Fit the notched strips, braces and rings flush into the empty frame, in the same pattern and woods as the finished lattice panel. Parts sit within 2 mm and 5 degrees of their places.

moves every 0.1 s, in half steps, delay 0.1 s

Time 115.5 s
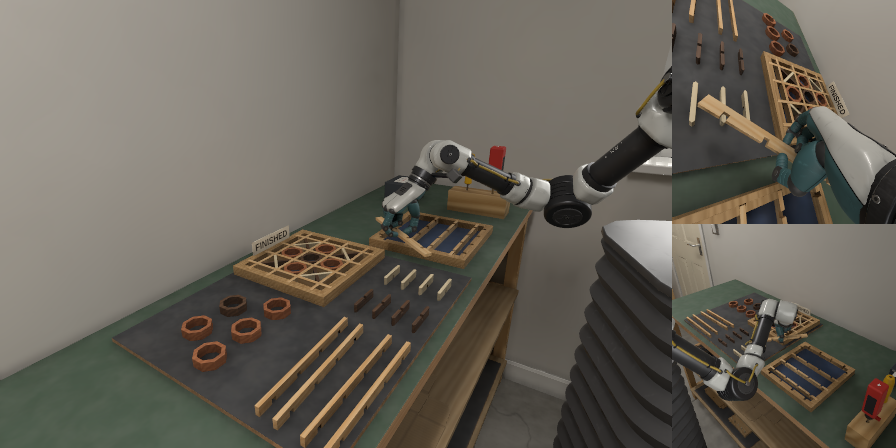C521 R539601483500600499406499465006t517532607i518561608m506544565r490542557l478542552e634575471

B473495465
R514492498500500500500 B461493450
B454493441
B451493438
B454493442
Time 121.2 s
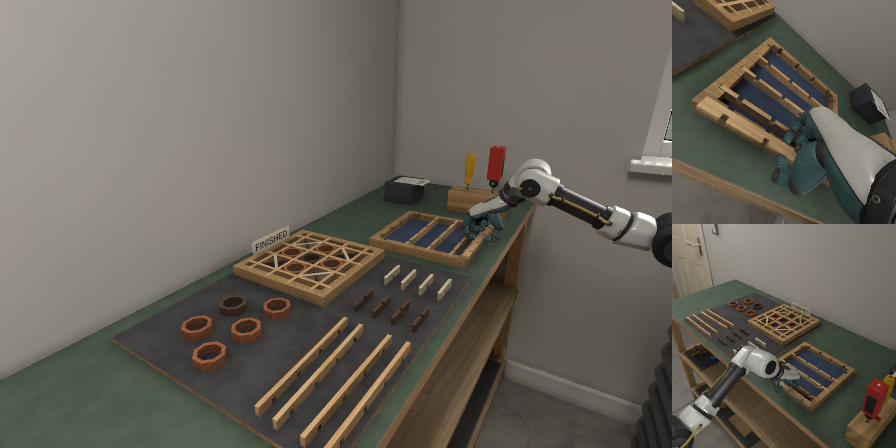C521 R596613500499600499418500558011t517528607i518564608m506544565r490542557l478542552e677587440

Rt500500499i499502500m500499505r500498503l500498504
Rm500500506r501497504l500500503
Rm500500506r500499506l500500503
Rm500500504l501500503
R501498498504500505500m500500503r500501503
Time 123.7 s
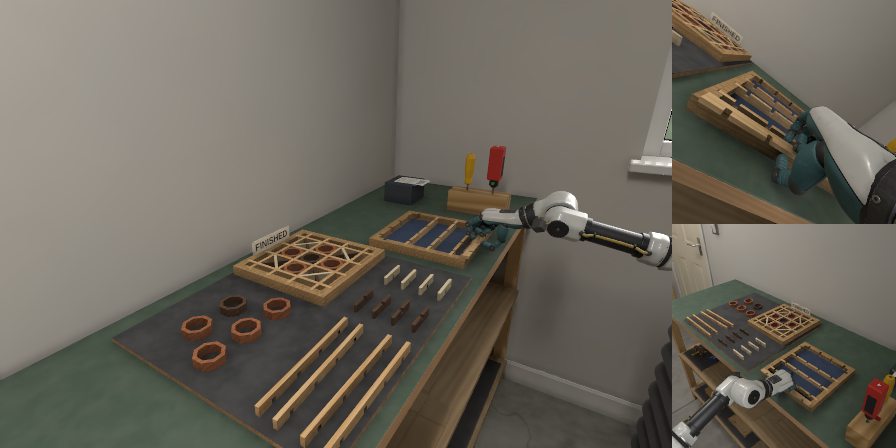C521 R595614501462589525426455550008t517531606i518563608m507544573r490540566l479539559e695592430

Rm500500497r500500497
Rm500500497r500500497l501500497
Rt500503499i500497499m500500497r500500497l501501498
R498496501496500493500m500500497r500500497l501501498
R498494501488500481500m500500497r500500497l500500498
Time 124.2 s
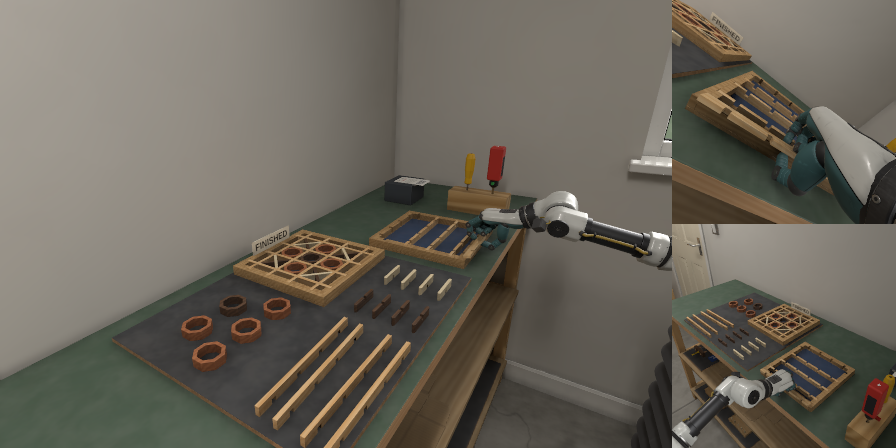C521 R595614501462589524426455550004t518533605i518561607m507544569r490540562l479540556e695592430

R496492501484500474500t499500500i500499500r500501498l500501498
R496492499484500476500i500500501r500501500l500501500
R496492499485500479500t500500501m500500502r500501502l500500501
R498494499486500481500t500499501i499503501m500500506r500500502l500499502
R498494501486500481500m500500506r500500502
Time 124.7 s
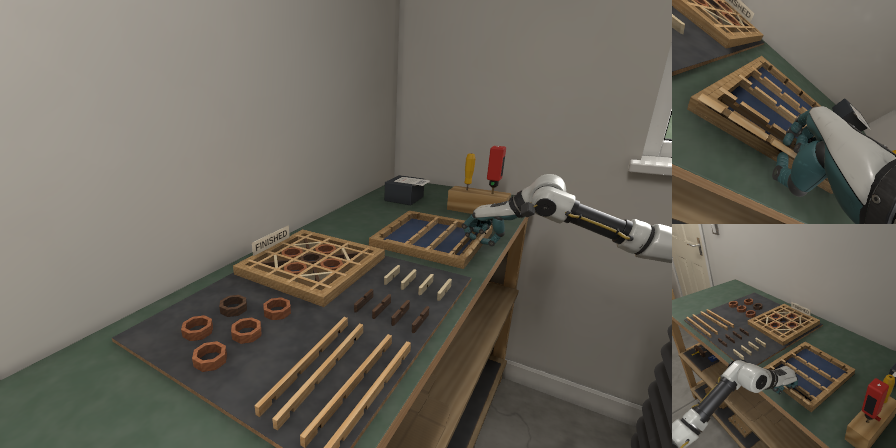C521 R595614501481597512419478555004t517533606i518560607m507544568r490541561l479540555e687590435

R498494501488500483500m500500505r500500502l500500502
R498494501493500490500l500500502
Rr500500502
Rr500500502l500500502
hold
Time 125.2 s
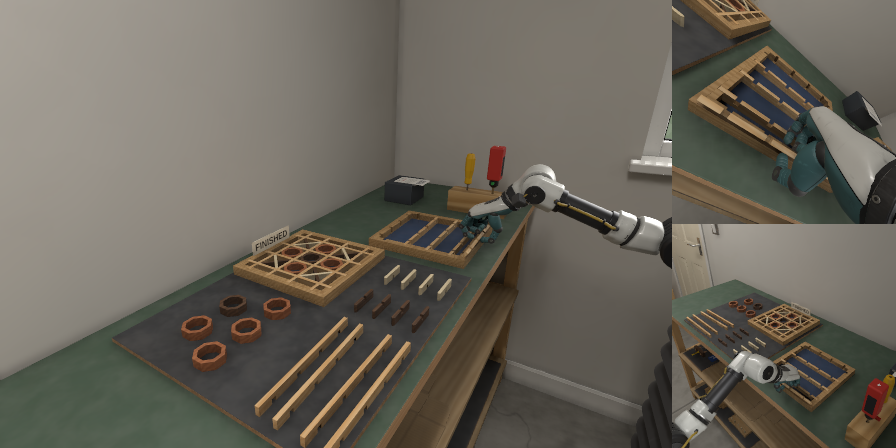C521 R595613501491599505418490556006t517532607i518563608m507543574r490541564l478540558e681588439

R499496498499500498500t500505500i500495500r500499502l501499502
R498494499492500488500
R496492499488500483500t500499500i500495500
R494492500i500495500
Ri500495500
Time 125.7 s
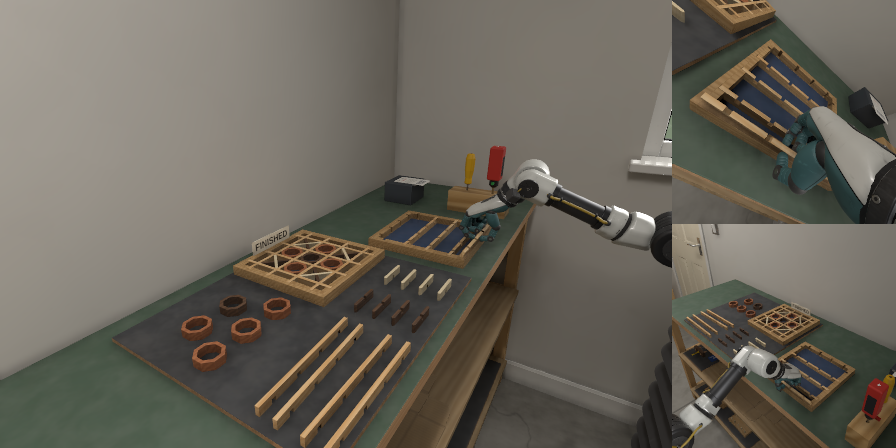C521 R595613501499600500417499556002t517533607i518558608m507543574r490540566l479539560e676587440

R499494498499500498500i501495500
Rt500502499i500499499
Rt501505498i501497498m500500497r500500498l500500498
Rr500500497l500500497
Rm500500497
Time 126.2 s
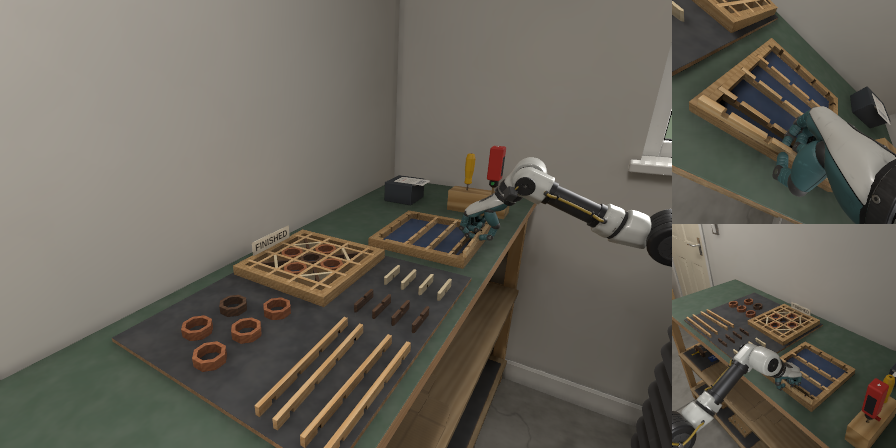C521 R595612501500600500417500556000t518534606i519553608m507544573r490540565l479539559e675586441

Rm500500497r500500497l501500497
R501496498501504502500t500502499m500500497r500500497
R501496498501508502500m500500497l500501498
hold
Rm500501498r499501498l500501499
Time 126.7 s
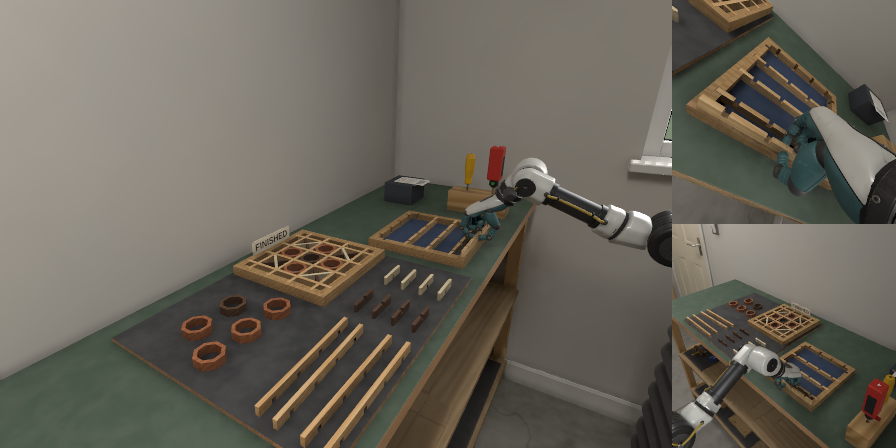C521 R595612501499600500419500559000t518535606i519554608m507544568r491540561l479540555e675586440

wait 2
R499498498t500501500i500498499
R499500498i500499500
Rt500498500i500502500r500500501
Rt500496501i500504500
Rt500493500i499509500m500499501l500500501
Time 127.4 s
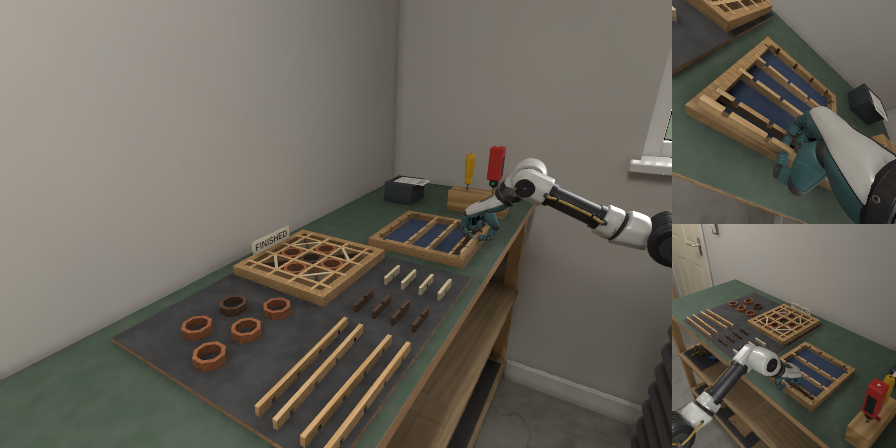C521 R594613501499600500419500559001t518534606i519554608m507545567r490541560l479540554e675586440

R501494498t500494501i499509500m500499504r500500502l500500502
R501480498t500499500m500499505r500501503
R501462498i499502500m499500505r500501503l500500502
R499442498t500502499r500500502
R501432498m500500502r500500502l500500502
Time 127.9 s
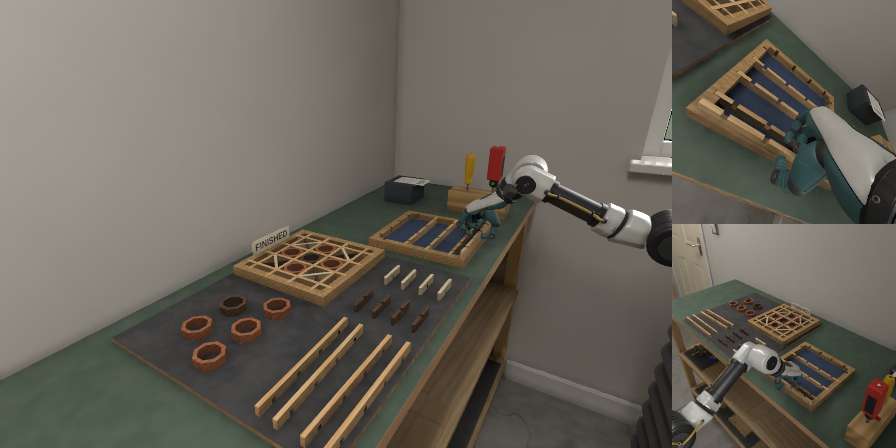C521 R594609501499600500419500559010t518529607i518564608m506543572r490541563l478540556e674586441

R501438498
R501454498m500500501r500500502
R501474498r500499501
Rr500499501l501499501
hold
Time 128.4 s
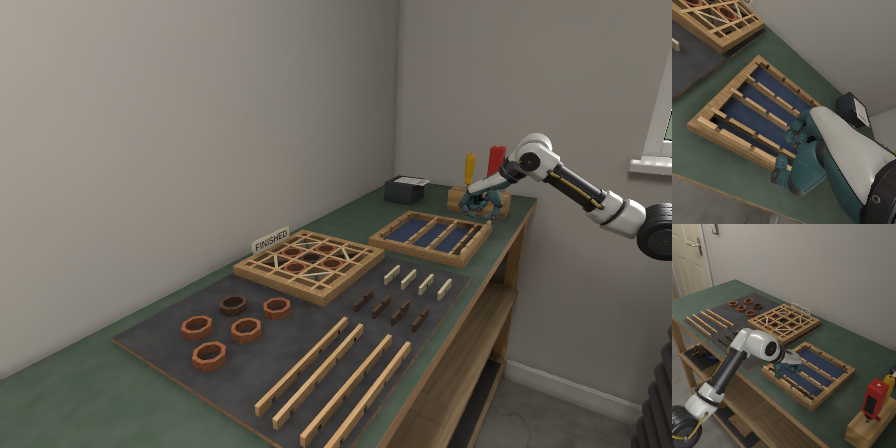C521 R595597501499600500419500559009t518529606i518564608m506543574r490541566l478540558e671584444

hold
Rt500499501i500501502m500500501
Rt500493509i499509511m499501512
Rt501480517i501524517m499513534
Rt501467515i504534512m498542546
Rt499469507i503528503m500554536
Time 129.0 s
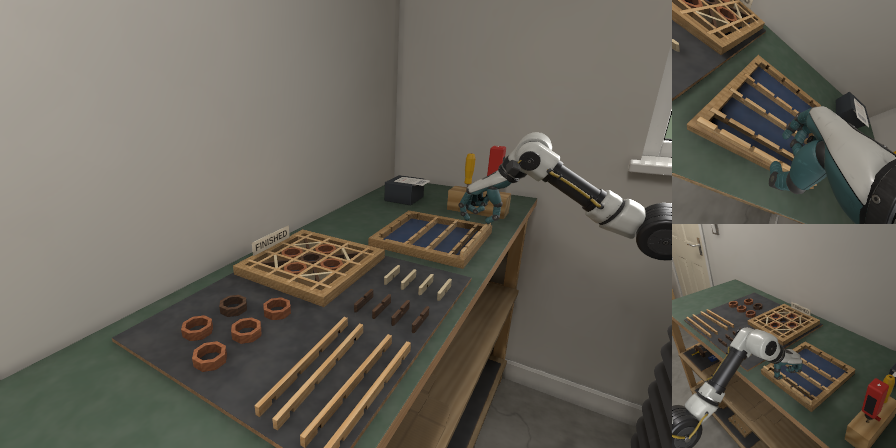C521 R595597501499600500419500559036t518516620i517584624m505549600r490540566l479539559e671584444

Rt498480500i505515499m501545515
Rt497491499i504506499m502526502
Rt498496499
hold
hold
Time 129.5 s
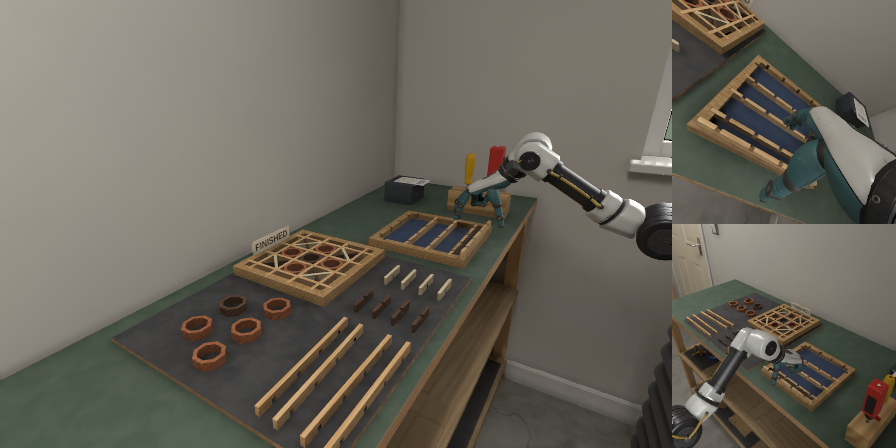C521 R595597501499600500419500559096t516489623i524606624m506606625r490540566l479539559e671584444

hold
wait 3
R498496494506498494500t500514502i500488501m500492500
R497496490512496490500t500518502i500484501m500488500
R497498490512496490500t500515501i500486501m500488500
R499502490510498493500t500511500i500488500m500488500
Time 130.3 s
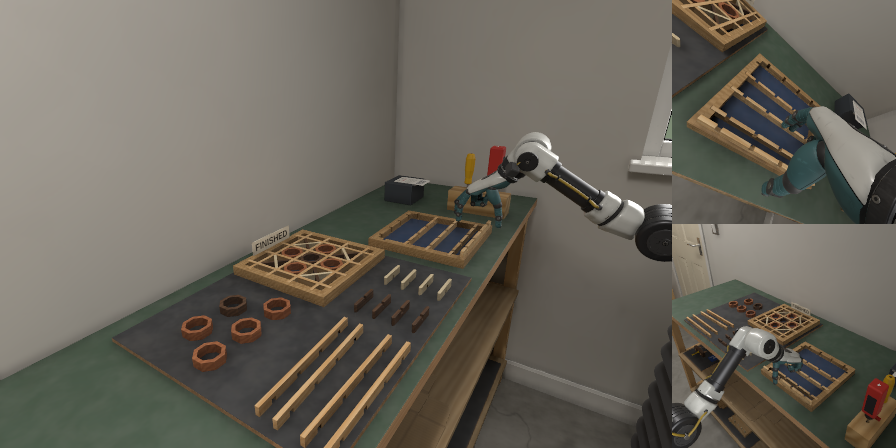C521 R594597501503600504418500558082t515499625i524594625m506599625r490540566l479539559e669584442

R500502494t499512500i500488500m500488500
Rt500514500i500489500m500488500
Rt500512500i500488500m500488500
Rt500509500i500488500m500488500
Rt500509500i500487500m500488500
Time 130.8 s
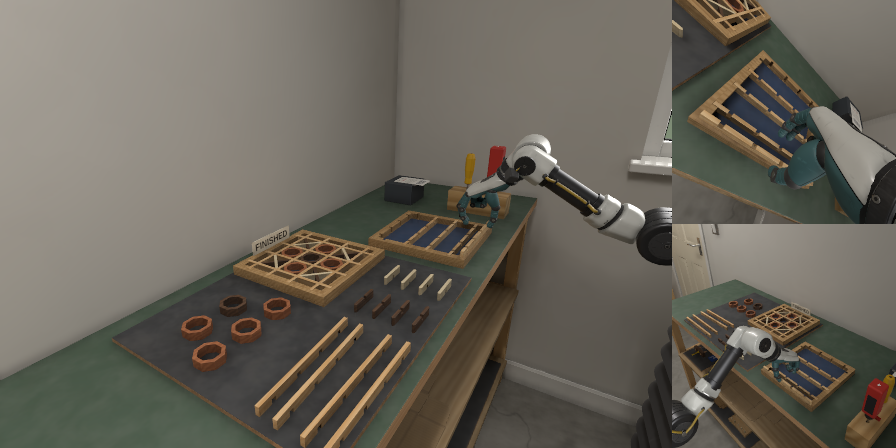C521 R594598500506599508418500557043t515519625i524576626m506580625r490540566l479539559e668584439

Rt500510500i500489500m500488500
Rt500509500i500494500m500489500
Rt500505500i500497500m500494500
Rt500502499i500498499m500498499
Rt500501500i500499500m500499500
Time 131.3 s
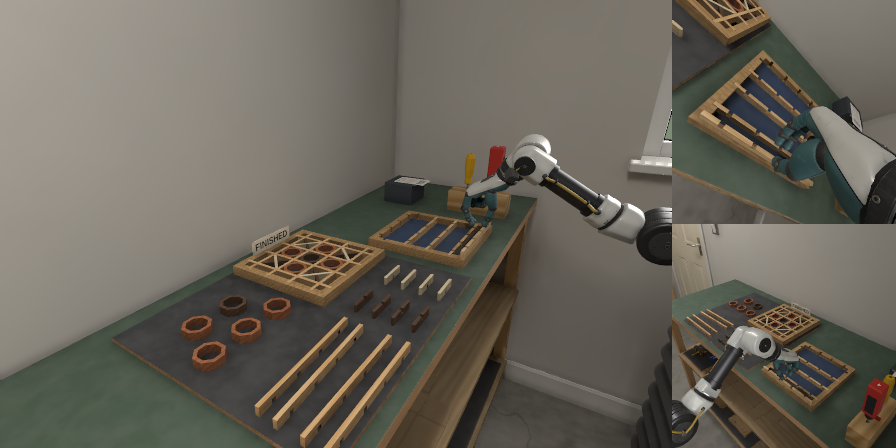C521 R594598500506599508418500557015t515532625i524561626m506562626r490540566l479539559e668584439

Rt500501500m500499500
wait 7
R501510498
R501524496
R501532496
R501530498
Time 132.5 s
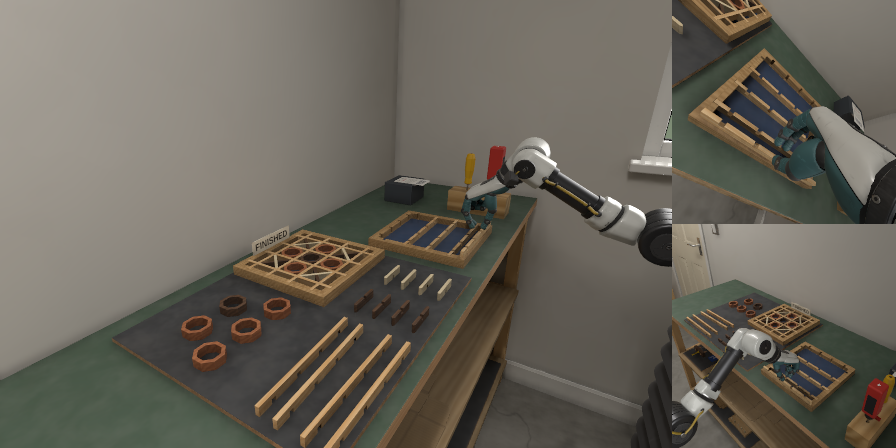C521 R594601500506599508418500557012t515533625i524560626m506561625r490540566l479539559e668585438

R501526498
R501518498500498500500
R501508496
hold
hold
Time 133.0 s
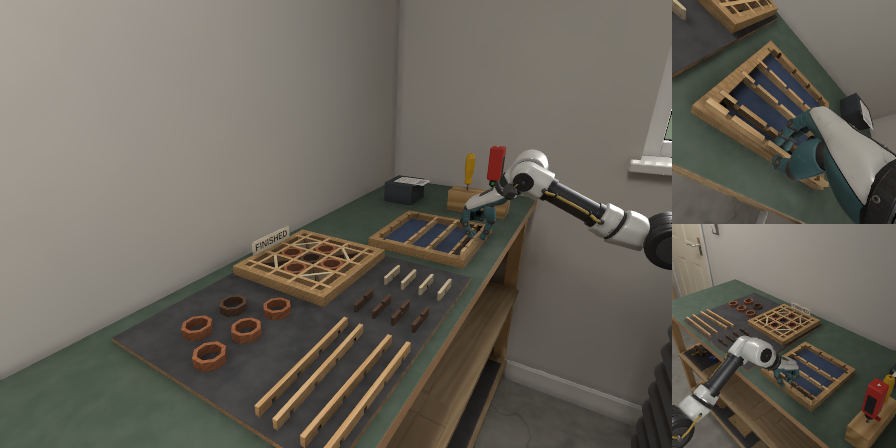C521 R595607500506599508417500556012t515533625i524560626m506561625r490540566l479539559e671586437

R499496498
hold
Rt500508499i498497500m499496500
hold
Ri498496500m499497500
Rt501505499i498495498m499497499
Rt501508498i498494498m499496499
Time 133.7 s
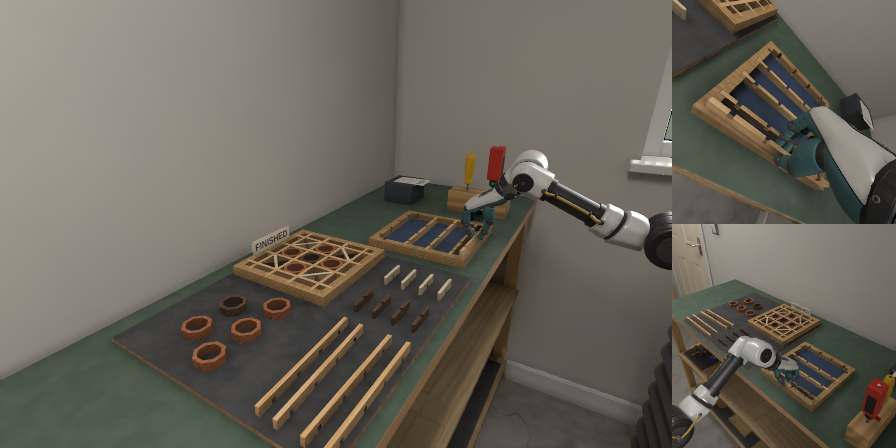C521 R594607500506599508417500556005t515538624i522559626m505559626r490540566l479539559e670586437

Rt501511497m499495498
Rt501512497
Rt501513496m499495498
Rt501514496
hold
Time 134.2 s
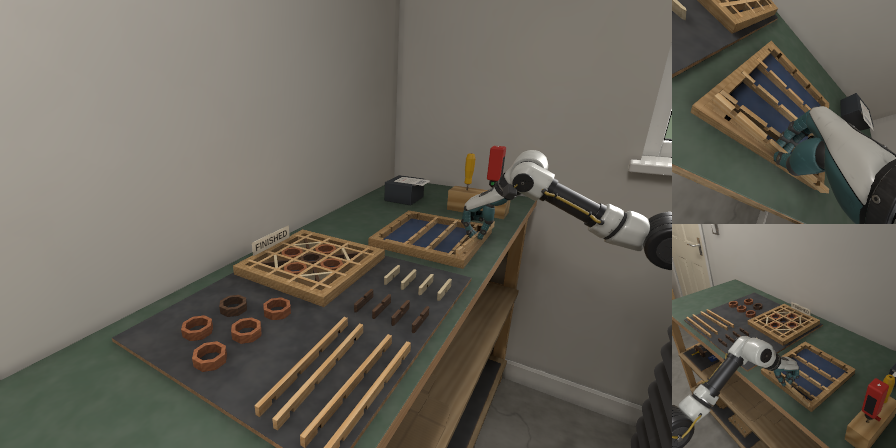C521 R594607500506599508417500556003t515539625i520558626m503557626r490540566l479539559e670586437

hold
hold
R502484499
R501472502499502498500
R499462517499502496500
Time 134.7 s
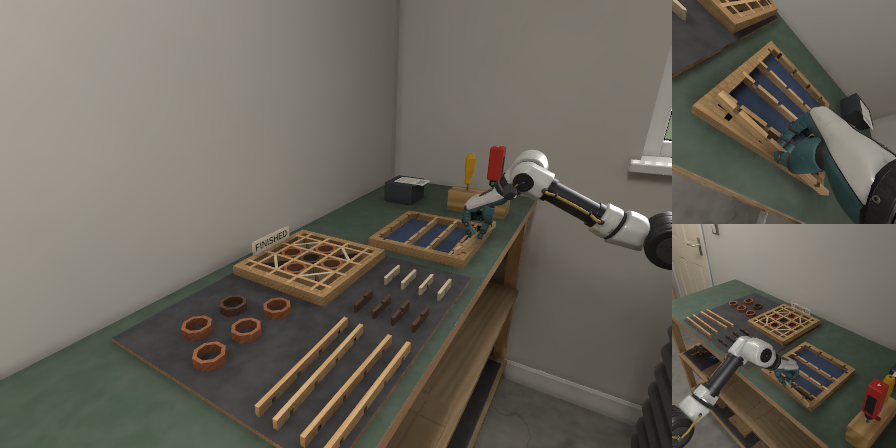C521 R595607500506600508417500556003t515540625i520559626m503557626r490540566l479539559e670586437

R498464534496504495500
R497476553491504492500
R497490559489506491500
R498494555491506492500
R498496540494504494500
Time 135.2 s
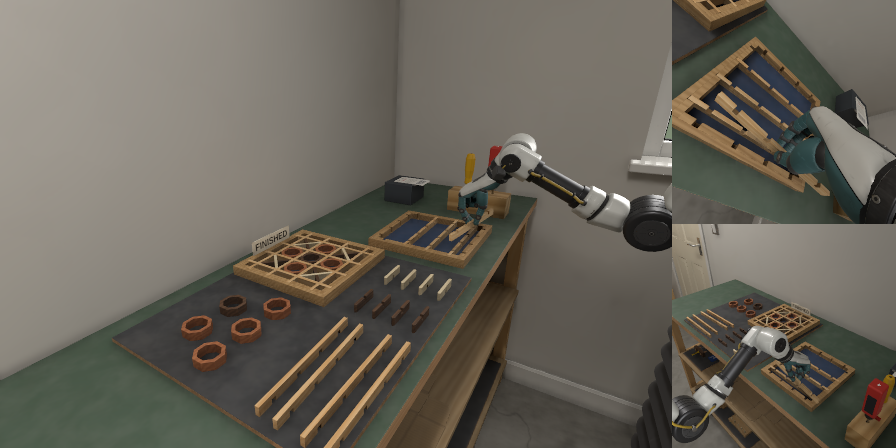C521 R594600510512599502420508559003t515540625i520559626m503557626r490540566l479539559e665579448

R500496521
hold
hold
hold
hold
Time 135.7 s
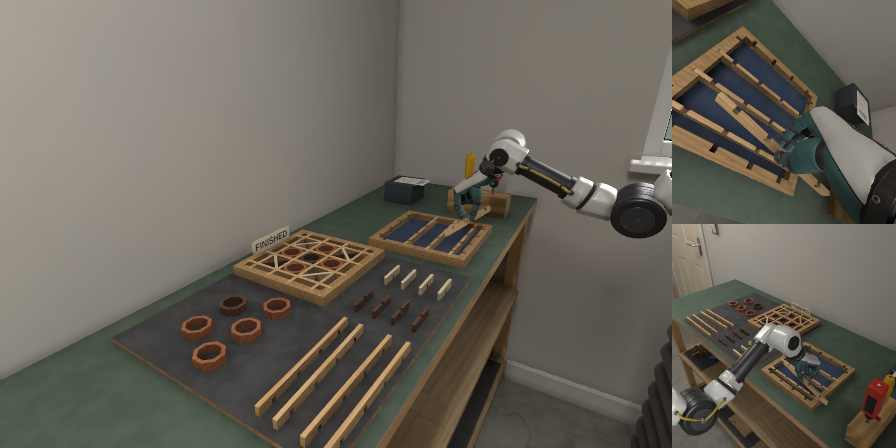C521 R594600516515599499421512560003t515540625i520559626m503557626r490540566l479539559e662575453

R499496498 B503499504
B511494514
B522489528
B531485539
B535483545
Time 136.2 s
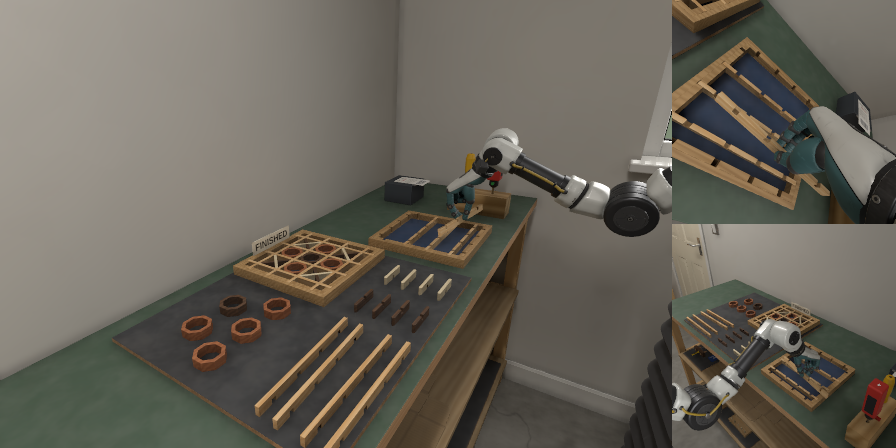C521 R585599516514599500418511557003t515540625i520559626m503557626r490540566l479539559e656575456

B534484544
B529486538
B519491525
B508496511
hold
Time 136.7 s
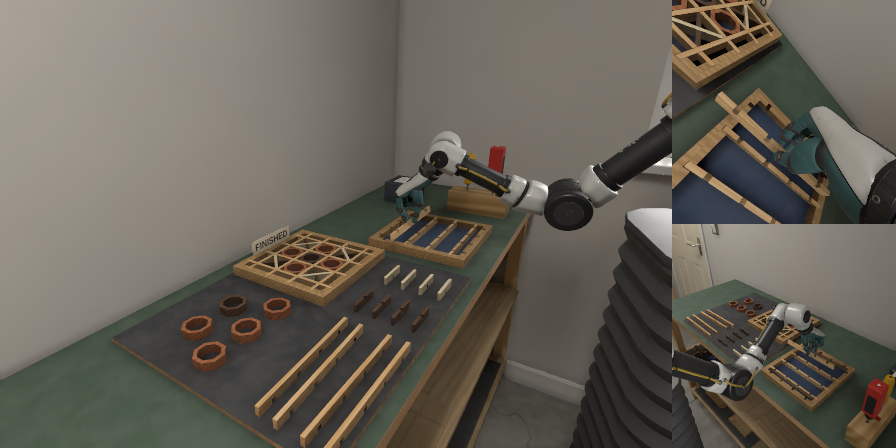C521 R552601516515599502411513544003t515540625i520559626m503557626r490540566l479539559e632575466

hold
hold
hold
hold
hold
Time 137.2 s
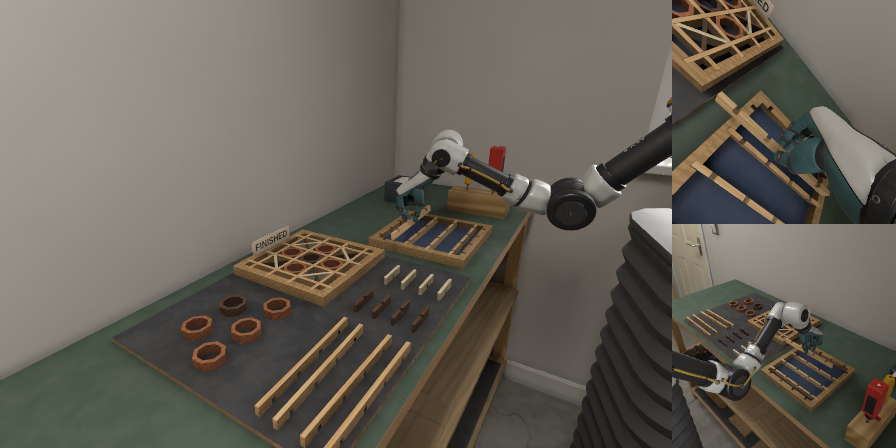C521 R553600515515599502411512544003t515540625i520559626m503557626r490540566l479539559e632575466

hold
hold
hold
hold
R494498521497500497500
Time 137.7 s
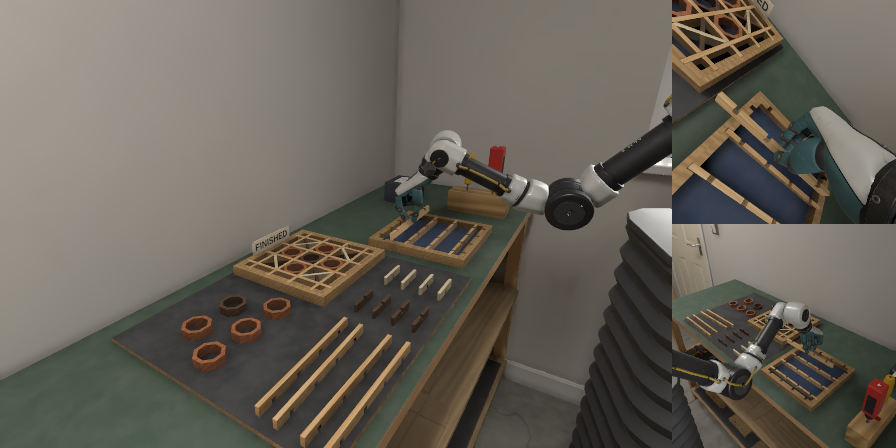C521 R552600515515599502411512544003t515540625i520559626m503557626r490540566l479539559e632575466

R488498543493500492500
R485502561490500488500
R484510563488500489500
R489518547491500492500
R495520526
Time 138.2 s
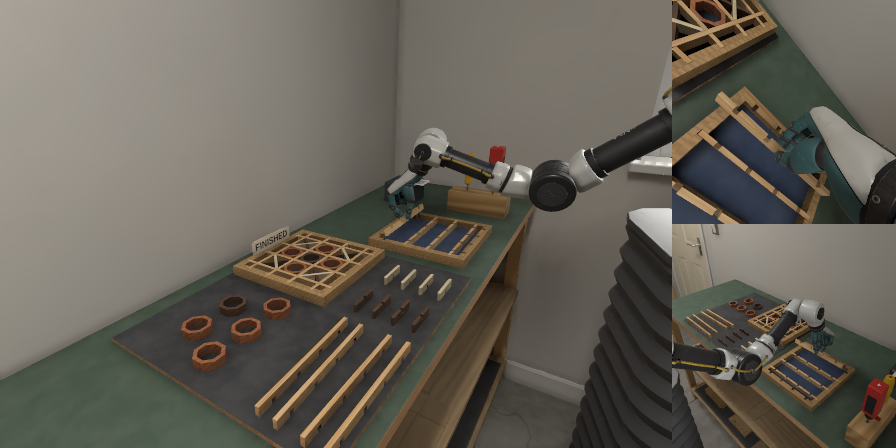C521 R549602526522597496412522543003t515540625i520559626m503557626r490540566l479539559e623564474

R500514506499500498500
hold
R501496498
hold
hold
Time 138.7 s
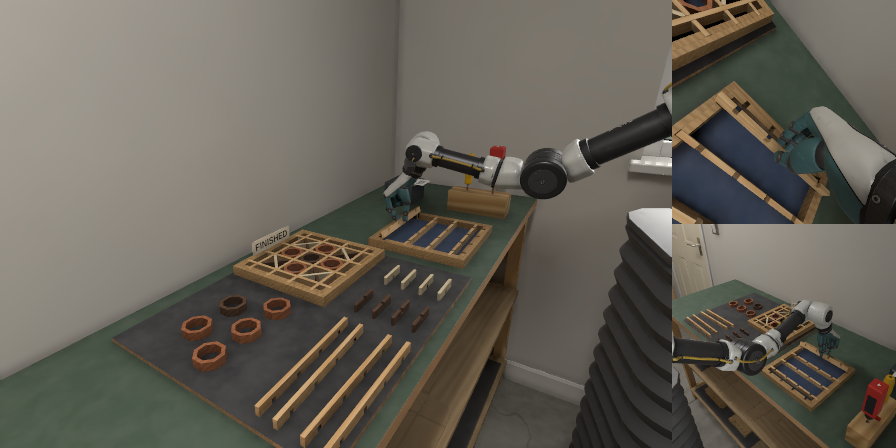C521 R548605530524597494413525542003t515540625i520559626m503557626r490540566l479539559e620559475

R501502498501500502500
R501506498
R501506498
R501502498
R502500499
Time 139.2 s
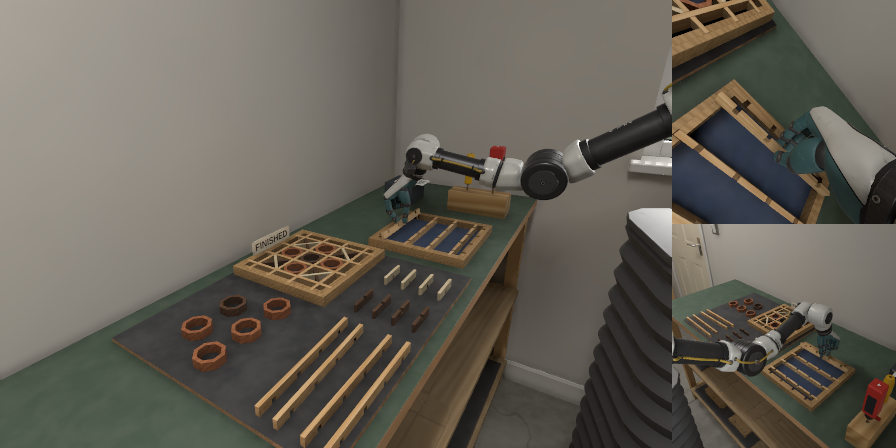C521 R548607530524597494413524542003t515540625i520559626m503557626r490540566l479539559e621560475

R504498501
R505496503
hold
R502498499
R500498500
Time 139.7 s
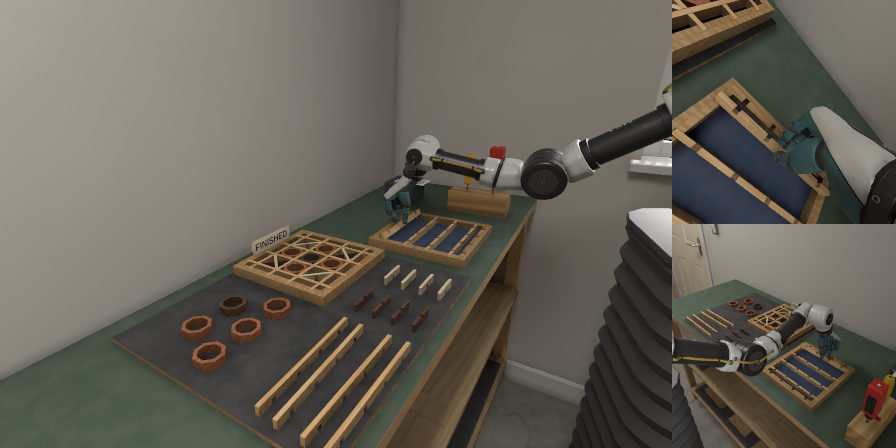C521 R548608531524597494413524542003t515540625i520559626m503557626r490540566l479539559e621559476

R499498498503500503500
R501496498507500508500
R505498494511500515500
R506498494515500521500
R508500491515500523500
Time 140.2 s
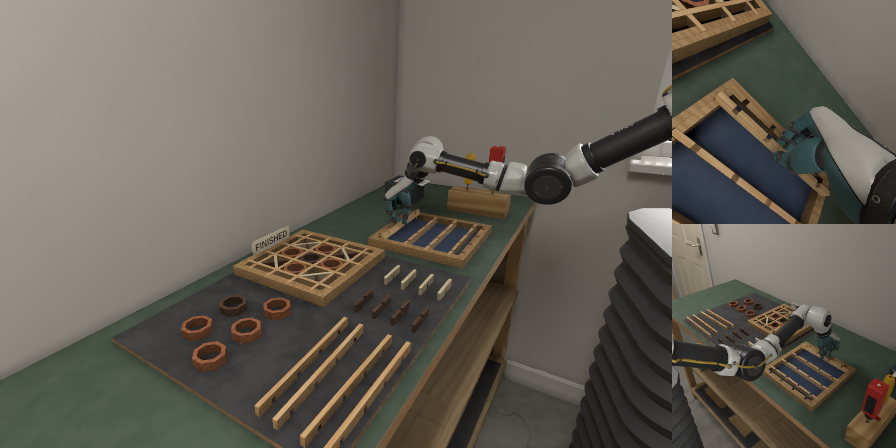C521 R548608531518598498411517543003t515540625i520559626m503557626r490540566l479539559e625564475

R508500491515500521500
R506500492
R503496495503500503500
R501496496
hold
